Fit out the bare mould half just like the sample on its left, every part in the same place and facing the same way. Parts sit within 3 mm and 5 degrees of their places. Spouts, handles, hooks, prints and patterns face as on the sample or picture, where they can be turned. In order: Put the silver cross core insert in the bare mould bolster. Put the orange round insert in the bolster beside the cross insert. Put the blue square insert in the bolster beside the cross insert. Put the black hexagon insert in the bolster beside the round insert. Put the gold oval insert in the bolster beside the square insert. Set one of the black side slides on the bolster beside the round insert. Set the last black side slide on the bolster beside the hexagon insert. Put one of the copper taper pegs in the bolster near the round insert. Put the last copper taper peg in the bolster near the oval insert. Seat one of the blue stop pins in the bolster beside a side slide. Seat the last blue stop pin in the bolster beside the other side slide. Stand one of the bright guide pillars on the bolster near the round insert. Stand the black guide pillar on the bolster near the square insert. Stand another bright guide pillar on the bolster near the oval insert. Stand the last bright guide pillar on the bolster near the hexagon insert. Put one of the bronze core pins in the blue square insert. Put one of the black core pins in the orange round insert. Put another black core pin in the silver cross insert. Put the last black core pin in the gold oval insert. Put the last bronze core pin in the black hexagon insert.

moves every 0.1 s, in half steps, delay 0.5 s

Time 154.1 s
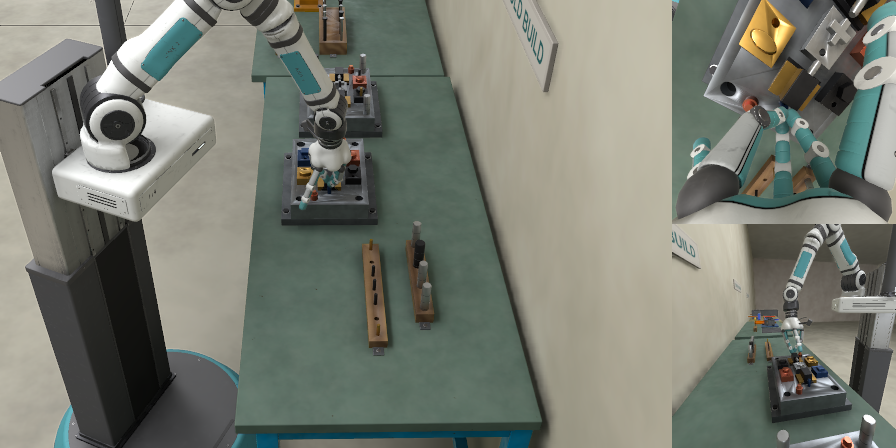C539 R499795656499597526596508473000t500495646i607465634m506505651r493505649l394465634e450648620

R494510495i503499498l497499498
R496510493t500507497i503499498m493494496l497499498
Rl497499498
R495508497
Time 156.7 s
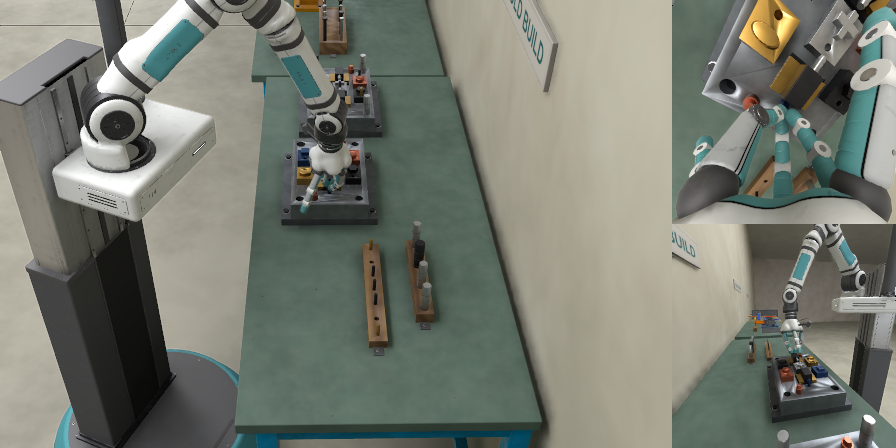C539 R500794654499597526596508473002t500492647i606466635m508506649r492506648l395465636e450647618

Ri501499499
R498498499m500501500
Rt500499500
Rt500490503i496501503m506508503r494509503l504501503
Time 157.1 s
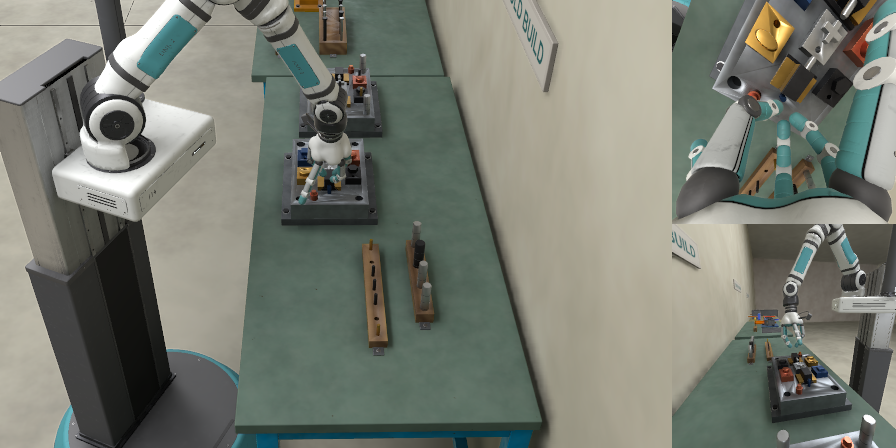C539 R500788654499597526596508473019t500482647i612464630m511514647r490514646l389464630e446643617

Rt500467507i488504510m519527507r481527507l512504510
Rt500447504i479507514m532545504r467545504l520507514
Rt500446497i478508513m534547497r466546497l522507513
Rt500462493m524532493r476532493
Rt500480494i492503504m512516494
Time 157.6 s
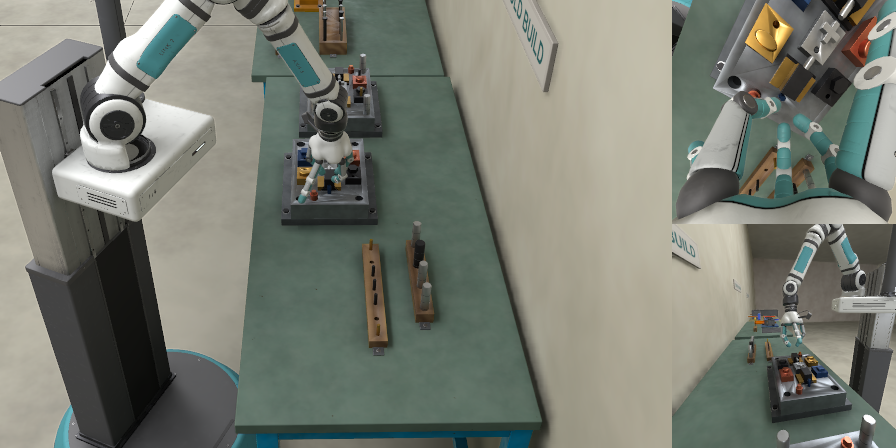C539 R500788654499597526596508473024t500480647i613463629m512516647r488516646l387463629e446643617

hold
Rl502501501
Rt500506500i497501500m499500499r501500499l503501500
R499494498t500512500i494501500m497496500r503496500l506502501
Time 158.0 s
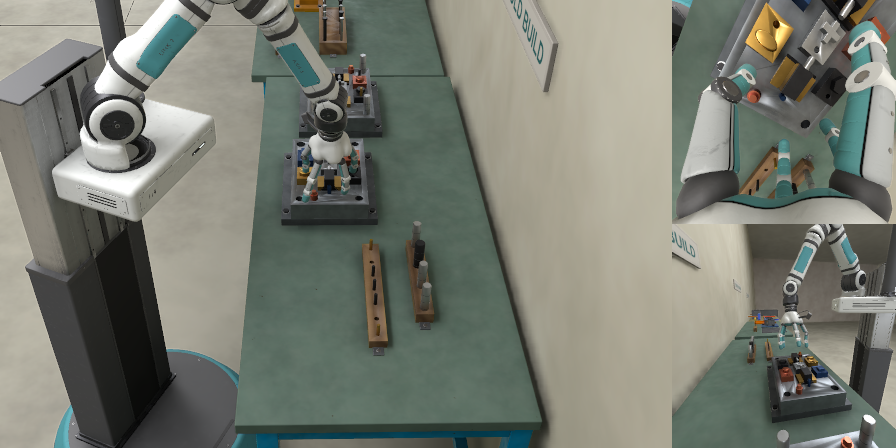C539 R500788654499597526596508473139t500421651i591471644m546563651r455562651l409471644e446643617

R503488497t500512500i492502500m495494500r505494500l508503500
R510486491t500510500i491503500m495492500r506492500l509503500
R516488485498500501500t500506500i491503500m494492500r506492500l510503500
R525492480t500505500i490503500m494492500r506492500l510503500
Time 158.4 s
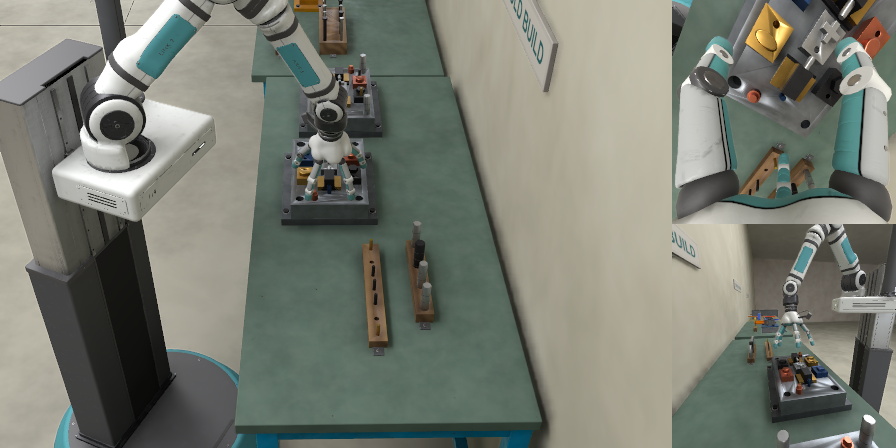C539 R500788654499597526596508473158t500409646i586472647m553572647r447572647l414472646e446643617

R531496478496498499500t500504500i490503500m494492500r506492500l510503500
R534498475496498499500t500505500i490504500m494491500r506491500l510503500
R538496472496500499500t500506500i490504500m494491500r506491500l511503500
R538496472494500500500t500507500i489504500m494491500r507491500l511504500
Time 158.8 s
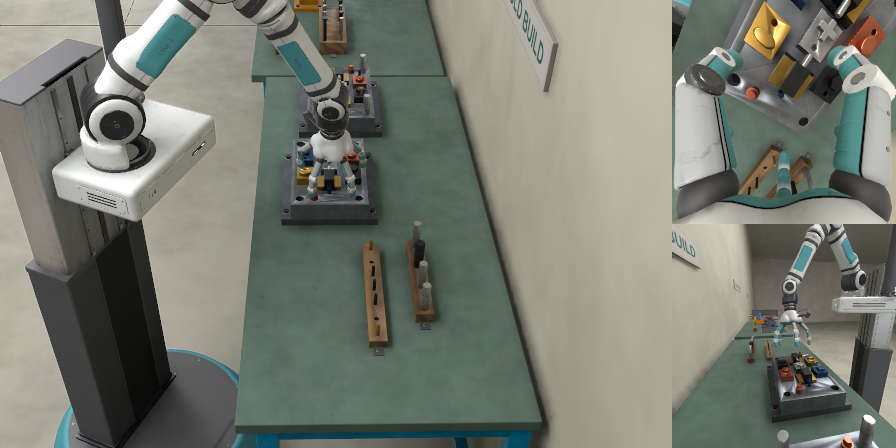C539 R501786653499597526596508473140t500424647i575475647m547564647r454564647l425476647e446643616

R538498472493498498500t500507500i489503500m493491500r507491500l511504500
R538498472493498498500t500508500i489503500m493491500r507491500l511504500
R536498473494498500500t500508500i489503500m493491500r507491500l511503500
R538498472494498500500t500508500i489504500m493491500r507490500l511503500
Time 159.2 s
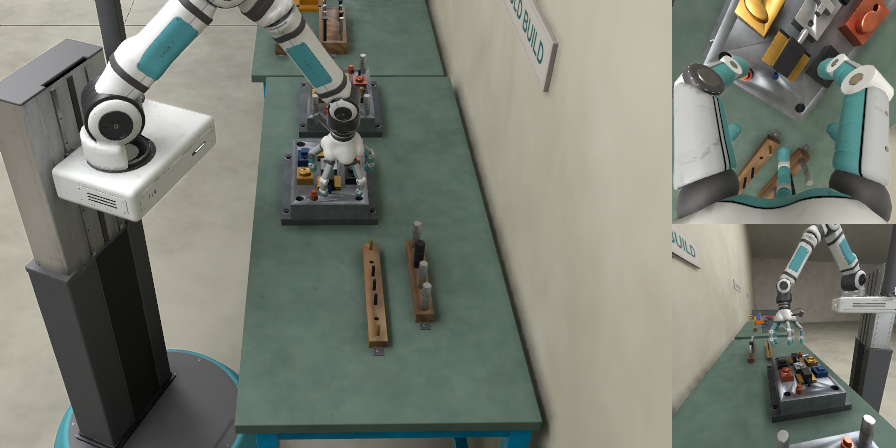C539 R509785648499597523596507474119t500430647i563480647m539554647r461554647l437479647e449645614

R538498472493498498500t500509500i489504500m493491500r507490500l511504500
R538498474491498498500t500510500i489504500m493491500r507490500l511504500
R538498474491500498500t500510500i489504500m493490500r507491500l511504500
R538498472494500500500t500510500i489504500m493490500r507491500l511504500
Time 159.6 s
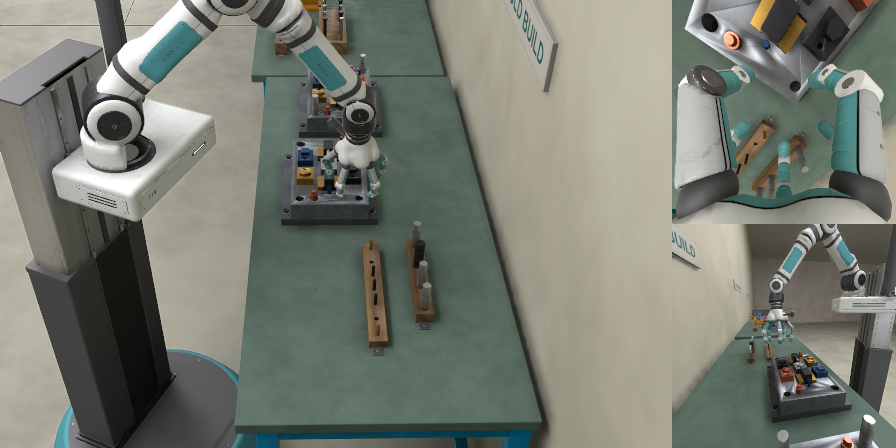C539 R518785642499598518596506474095t500440647i550484647m531543647r469543647l450484647e453648612

R538498472494498500500t500511500i494502500m496495500r503495500l506502500
R536498473493498498500t500511499i494502499m496495499r503495499l506502499
R536496475493498498500t500511499
R538496472493498498500t500505500
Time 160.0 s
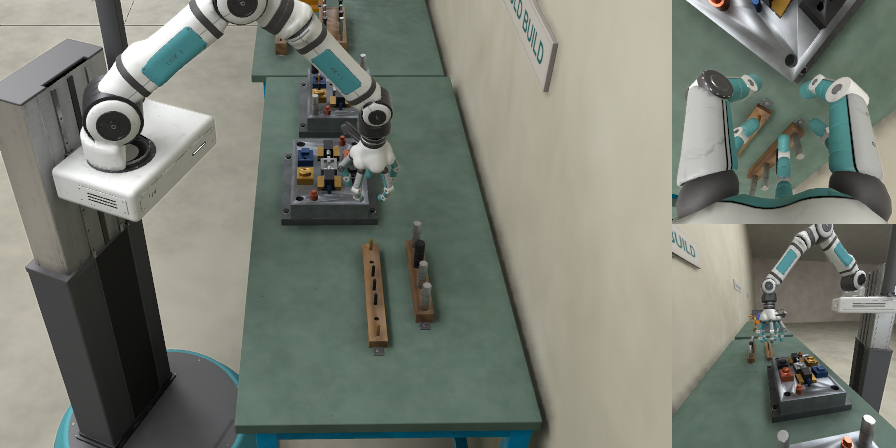C539 R527785636499599513597504475069t500451647i537488647m523532647r478531647l463488647e457652611

R538498472493500498500t500504500i499500500r501499500l501500500
R536498473494500500500t500501499i498500499m499497499r501498499l502501499
R538498474496498499500t500508497i489503495m493490495r507491495l511503495
R538500472496498499500t500502500i500500501m500500501r500500501l500500501
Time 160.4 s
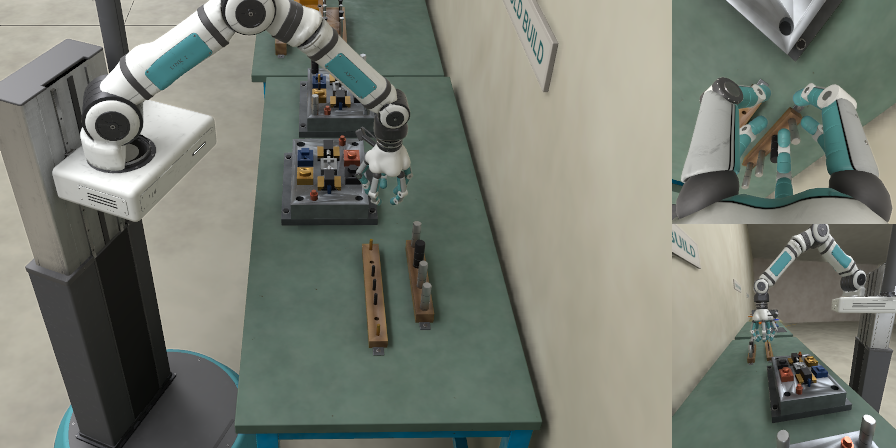C539 R535785631499600508597503476047t500465647i528491647m517524647r483524647l472491647e460657610

R534504473496500499500t500503499i495502498m497496498r503496498l505501498
R527512479498500499500t500497501i505498502m503505502r497504502l495498502
R520518484498500499500t500499501
R514520490m503504502r497504502
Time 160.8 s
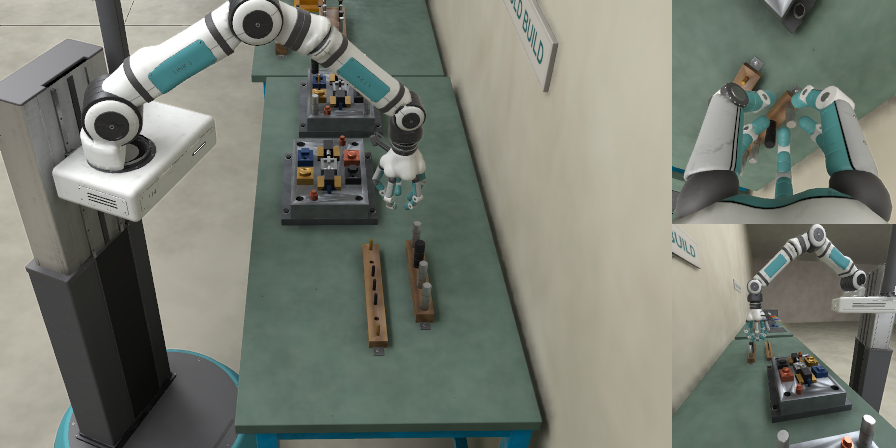C539 R544785625499600503597502477039t500470646i525492646m516522646r484522646l475492646e464662608

R505520494t500500501
R499516496i501500501
R498510499
R498504499
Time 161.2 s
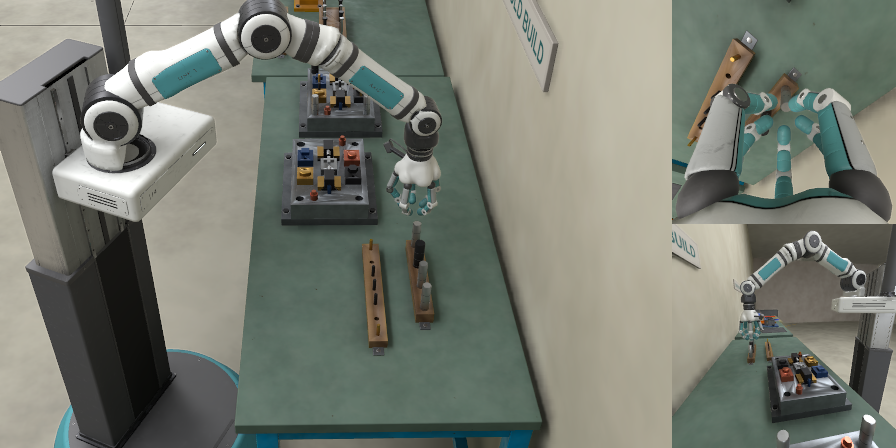C539 R552787620499600501597501478034t500473645i523493645m514520645r486520645l477492645e468669607

hold
hold
hold
R498512499t500503500i496501500m498497500r502497500l502501501
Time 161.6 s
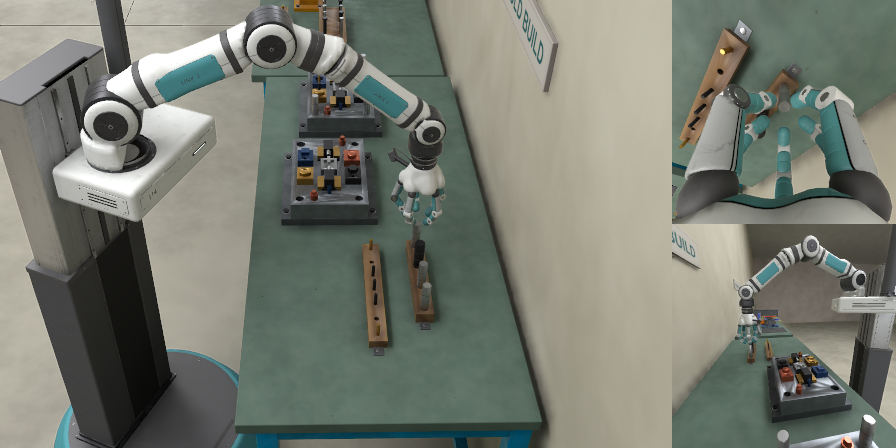C539 R553792619500600500597500477039t500472647i526491646m516522647r484522646l474491646e469672606

R498528501t500505500i495502500m497496500r503496500l503501501
R498534499t500505500i495502500m497496500l504502500
R498528499t500505500i494502500m497496500r503496500l505502500
R496522499t500505500i494502500m497496500r503496500l505502500
R496512499t500505500i494502500m497496500r503496500l505502500
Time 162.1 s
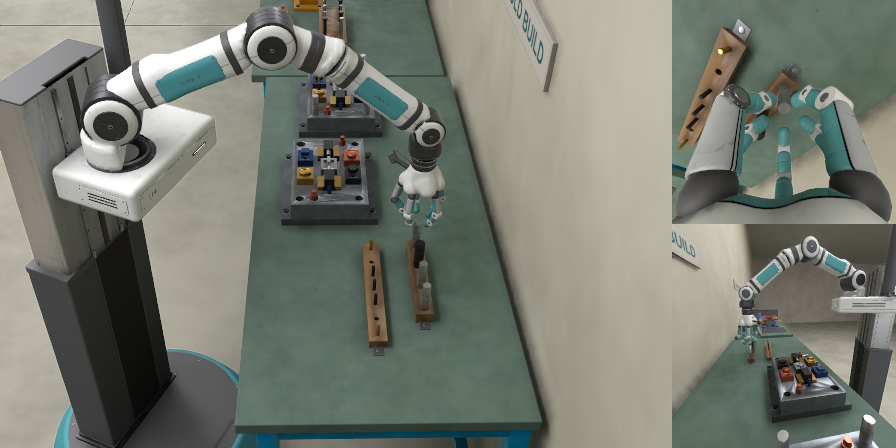C539 R553793619500600500597500477039t500472647i526491647m516522647r484522646l474491646e470673606

R498504499t500505500i494502500m497495500r503496500l506502500
R498500499t500505500i494502500m497495500r503496500l506502500
Rt500505500i496501499m497495500r503496500l506502500
Rt500504498i492502496m496495497r504495497l507502497
